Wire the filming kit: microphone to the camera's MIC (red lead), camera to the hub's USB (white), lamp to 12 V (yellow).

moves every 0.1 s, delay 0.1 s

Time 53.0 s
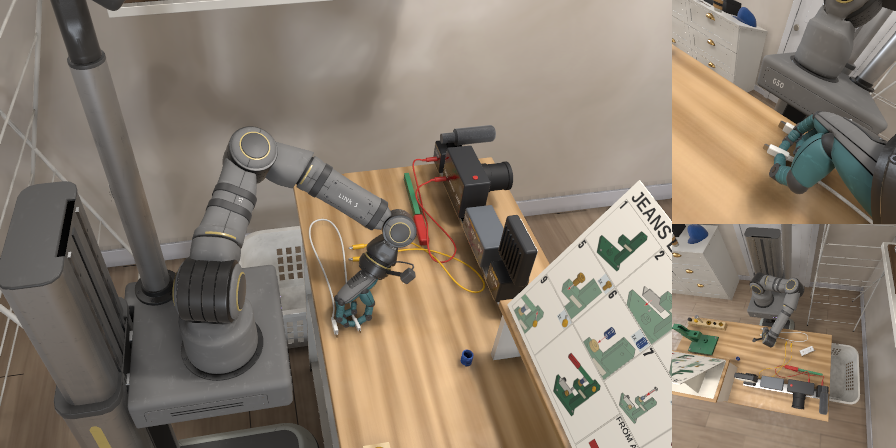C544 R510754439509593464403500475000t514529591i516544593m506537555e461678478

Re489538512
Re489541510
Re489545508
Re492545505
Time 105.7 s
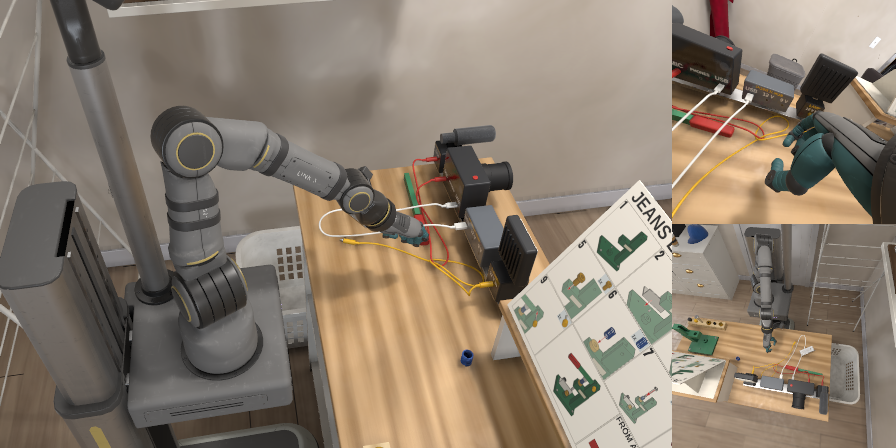C544 R533725471497594534599508486012t514522591i514557592m505536562e447637434

R486504518502468503500
R486505519502468503500
R487504519502467503500
R487505519502467502500
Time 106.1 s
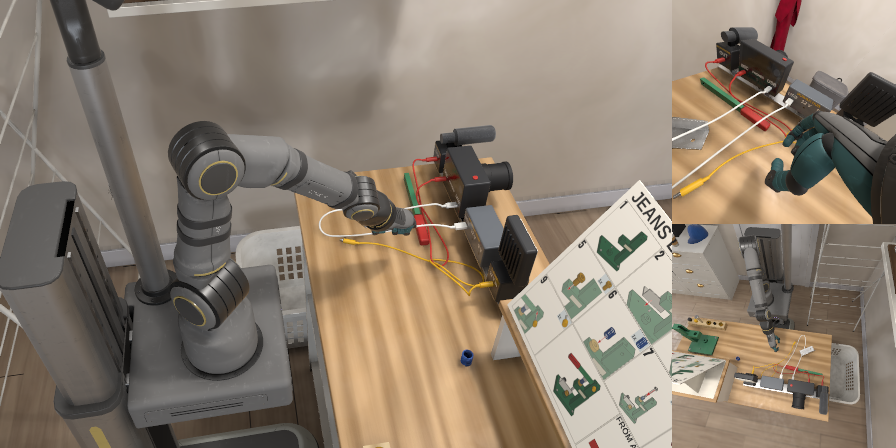C544 R527727478481593532596511525012t514522591i514557592m505536562e457635421

R487506518501467502500
R487508519501467503500
R488509518501467503500
R489512517501468503500
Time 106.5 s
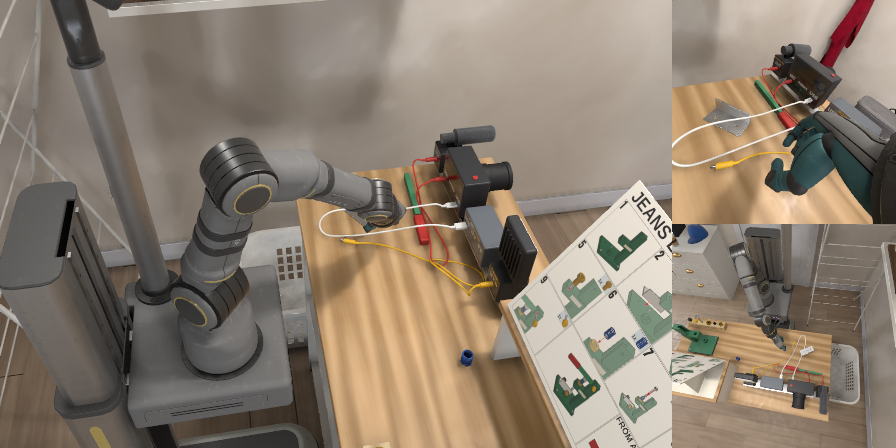C544 R522729484466591523578514561012t514522591i514557592m505536562e468637415

R489514516500468503500
R489516515499469503500
R490515513499473502500
R492513511500477502500
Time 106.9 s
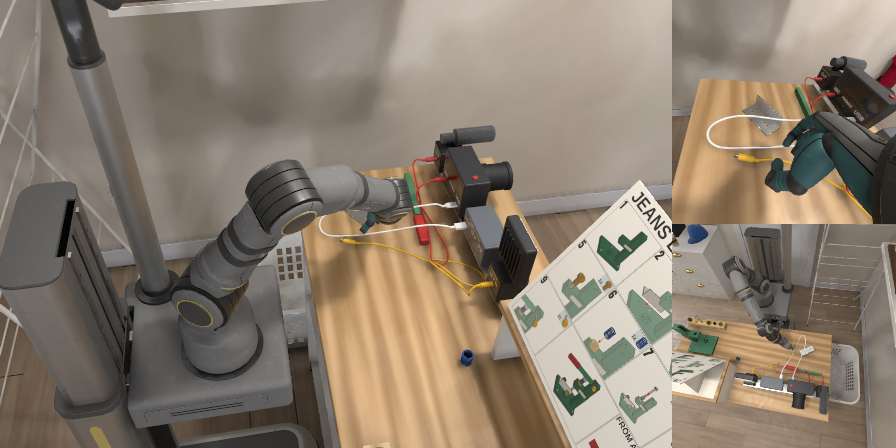C544 R517734489457590507548516586012t514522591i514557592m505536562e483644413

R494509508500483501500
R495507506500487501500
R497504503500492500500
R499502501
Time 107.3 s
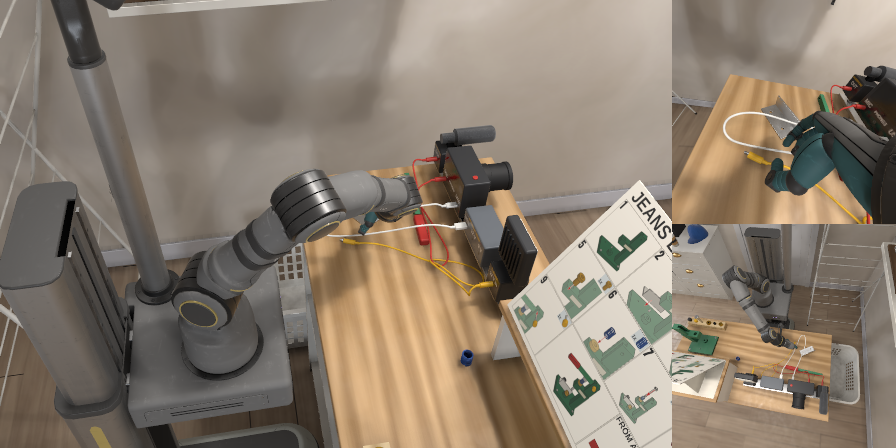C544 R515738492455589497528517594012t514522591i514557592m505536562e491650414

hold
hold
hold
R492514502500499501500
R484528503499498501500
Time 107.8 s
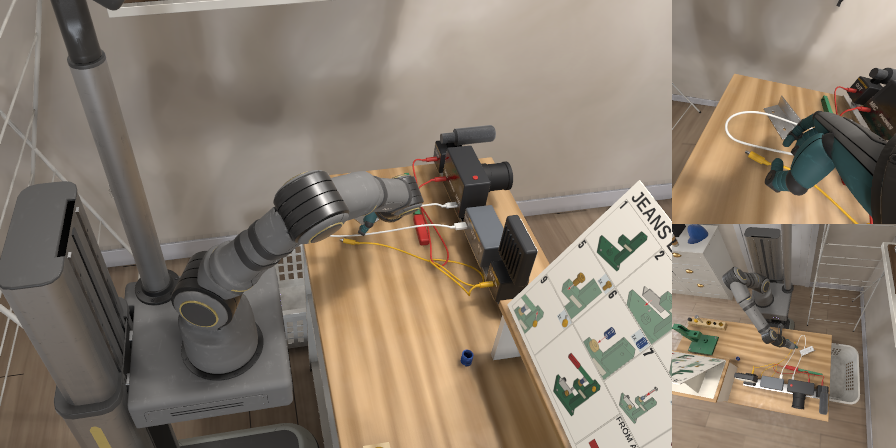C544 R515738492455589496526517595012t514522591i514557592m505536562e493651415

R481537504
R486535502500498500500
R492527501
R495520500
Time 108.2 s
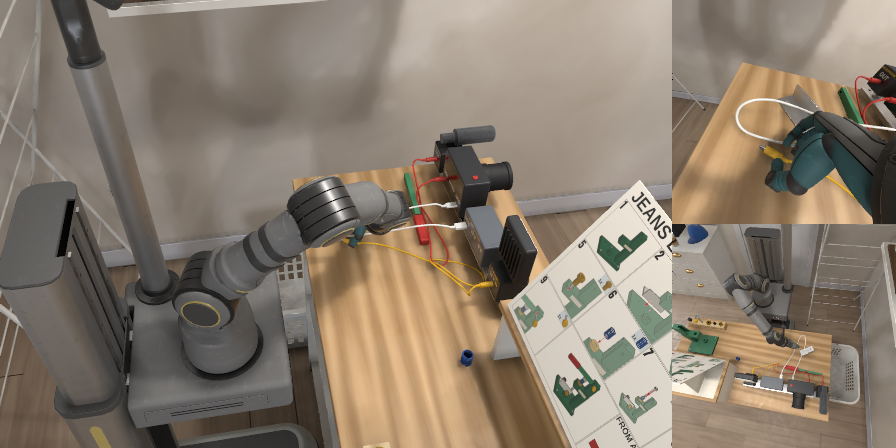C544 R509750494454589495523518596012t514522591i514557592m505536562e497655417

R498511500
hold
Rt500503500i500498501
R499502499499500500500t500505500i500496501
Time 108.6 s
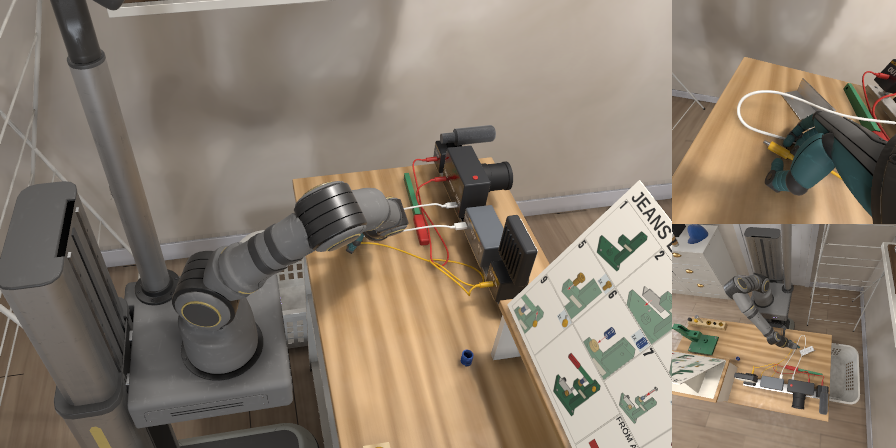C544 R508754494455589495523517596011t514522591i515556591m505536562e499658417

hold
R499502498i500496501
Rt500502500i500496501
Ri500496501
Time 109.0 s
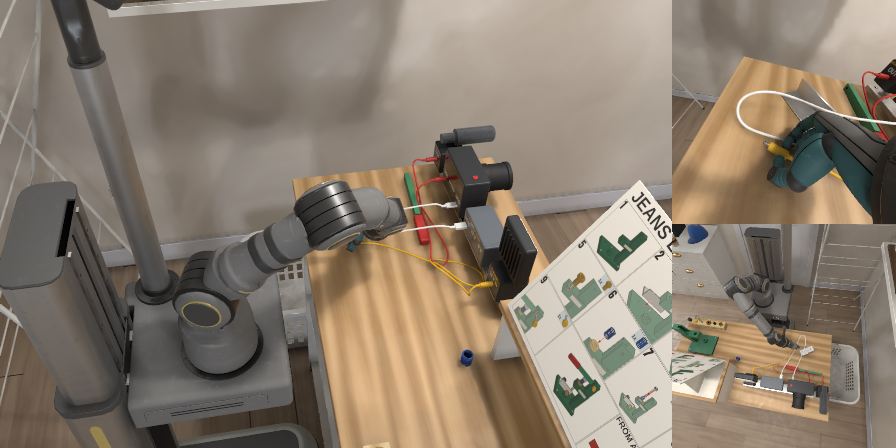C544 R509754494455589495524517596005t514527591i515552591m505536562e499658418

Rt500502500i500496501
Rt500502500i500496501
Rt500503500i500495500
Rt501503498i501496498
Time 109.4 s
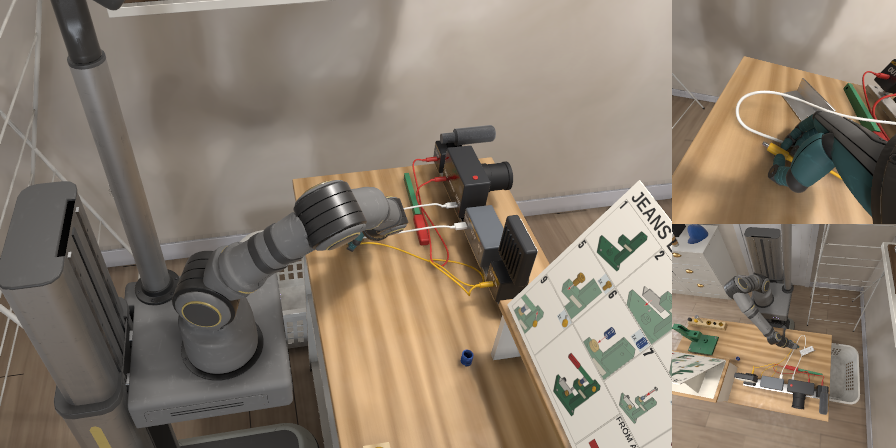C544 R509754494455589495524517596001t515529591i515549592m505536562e499658418

Rt502513492i503487492m500500498
Rt503521486i504481486m500500497
Rt503523484i505479484
Rm500500497
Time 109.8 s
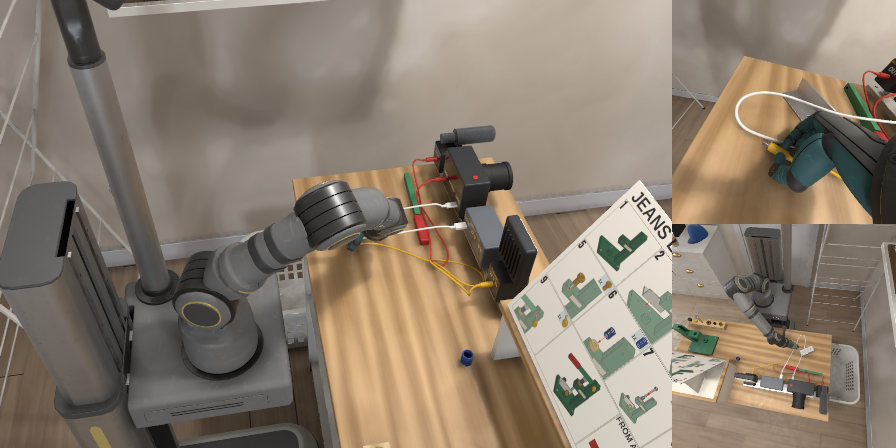C544 R509754494455589495524517596000t515530590i516548591m505536560e499658418

hold
Ri505479484m500500497
Rt503522484
hold
R500499498500501500500i505478483m500500498
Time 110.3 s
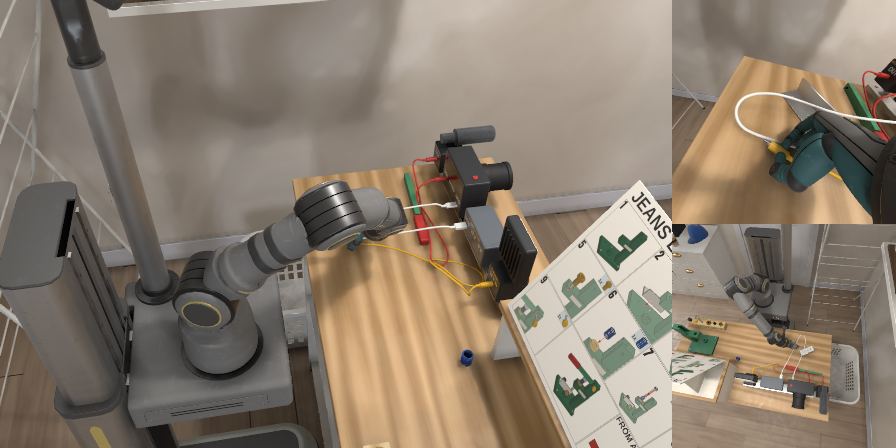C544 R508754494455589495524517596000t515531590i515547591m505537556e499658418

R503487498499506500500
R507474497499513500500
R510467495499521500500t503522485i505479484m500501498
R511469494499528500500t502518488i504482487
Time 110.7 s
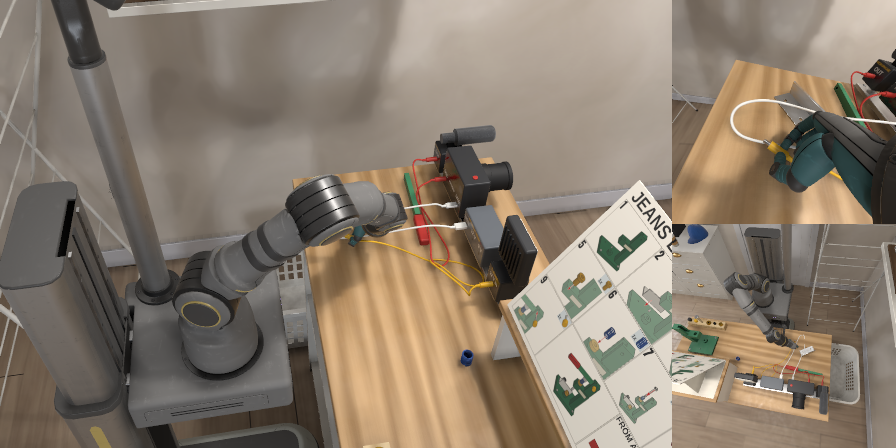C544 R510749494455589498533518593000t515531591i516547592m505537554e496654417

R511473493499532500500t502514492i503485491m500501498
R510476493498533501500t502513493i503487492
R510478494498533501500t502515491i503485490
R510479494498533501500t502518488i504483488
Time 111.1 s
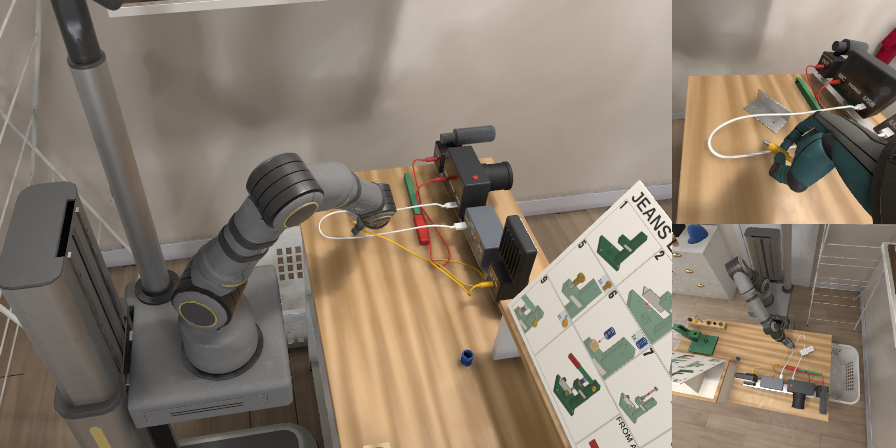C544 R514739492457589514565520573000t515530591i515547592m505538552e484644416

R510480494498533500500t502514491i503486491
R510481493498533500500t501512493i502488493
R511482493499533500500
R512483493499533501500
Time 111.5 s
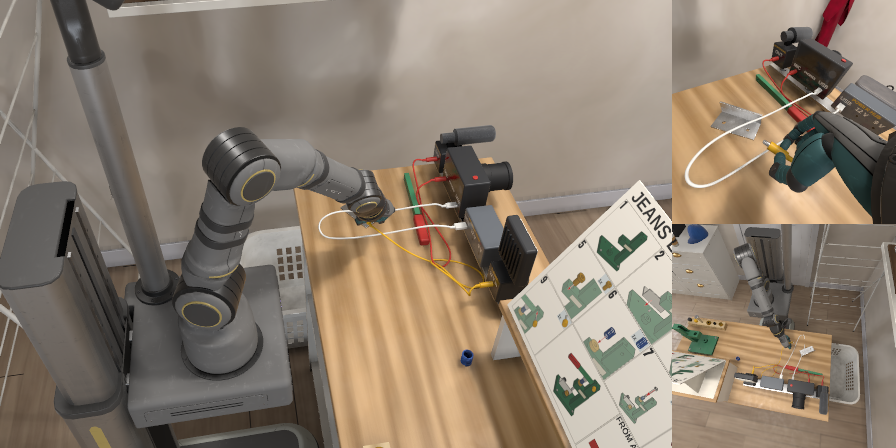C544 R517732490465590528589522541000t515530591i516547592m505538552e468637421

R512486492499533501500m500500501
R513488492499533501500t502513492i501486491
R515490492499534501500t503516490i502484489
R517492491499534501500t503518489i502482488
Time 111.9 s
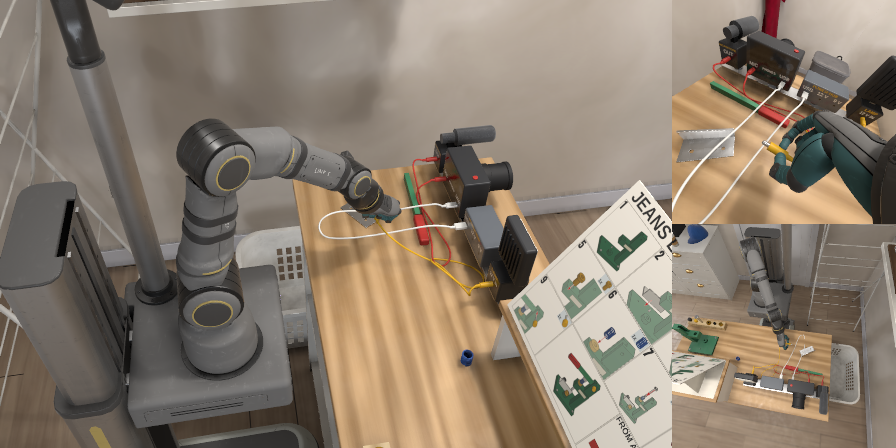C544 R522727488478590538597523502000t514530591i517547592m505538553e460636424

R519496490499534501500t504520487i504481486
R520499490499534501500t504522485i505479483
R520502491500534501500t504524483i505478481
R519504491500534501500
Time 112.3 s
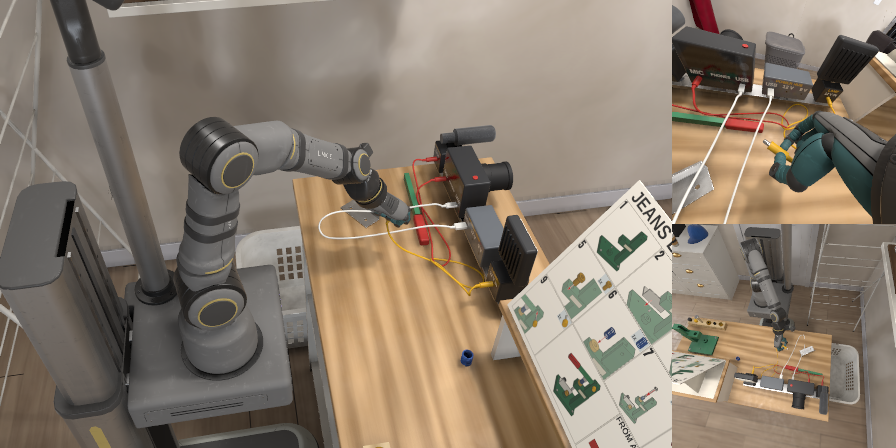C544 R529726485494590543589524463000t515531591i515547592m505538553e460636425

R518507491500534501500
R517509492500534502500
R517511493500534502500
R516513493500533502500
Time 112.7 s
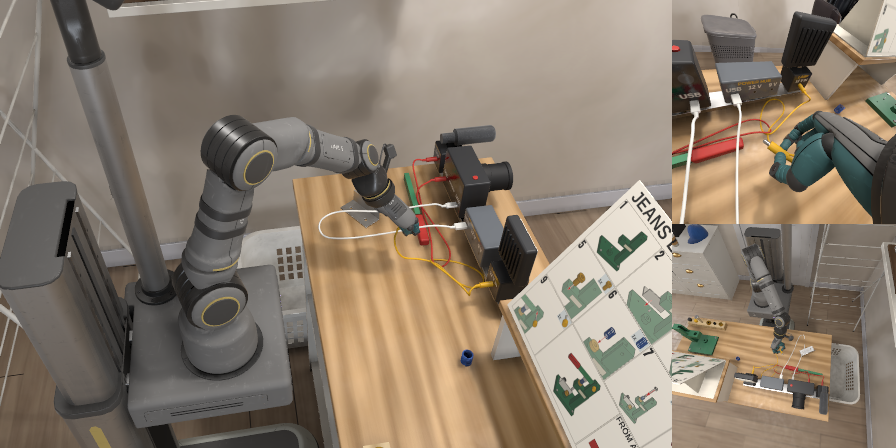C544 R536729483510590542566526429000t515531591i516547592m505538553e467638430

R518516493500533501500
R522518495500532501500e530519518
R533520497501529501500e536526519
R542521500501524501500e539531519
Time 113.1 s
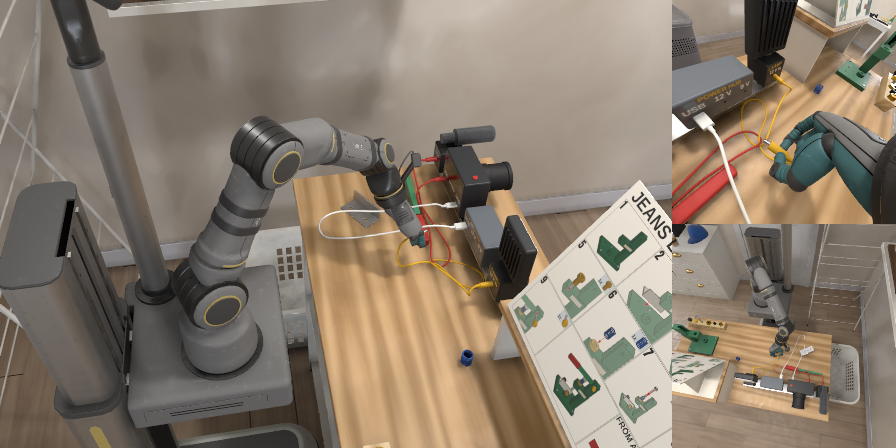C544 R543734481525590535532527409000t515531591i516547592m505538553e476643436

R543518502501515500500
R535513503
R521506502500501499500
R510502500
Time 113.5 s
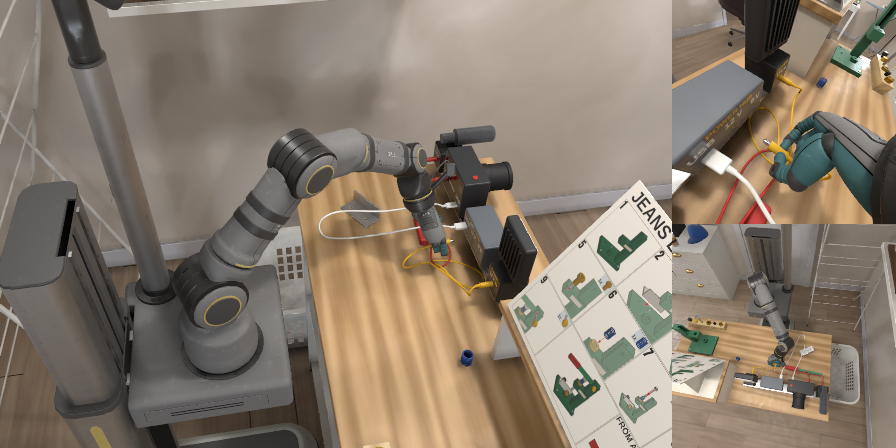C544 R557741482530590531515527405000t515531591i516547592m505538553e488653442

hold
Rt504520486i505480484m500500499
Rt503516490i504483488
R501499500t502512493i503487492
